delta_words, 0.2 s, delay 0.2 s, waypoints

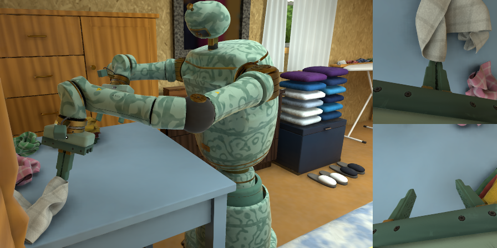R -267 264 922, -19 82 -54, -94 1 34, 80. L -314 328 626, -24 96 -14, -96 -22 15, 2. Base. Camera 1204, 0 30 95, 100 1 0

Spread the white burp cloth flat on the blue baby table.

R right 0 tipaway 0 L right 19 up 61 away 8 tipnear 7 cw 7 tipleft 1 close 2 B500500500
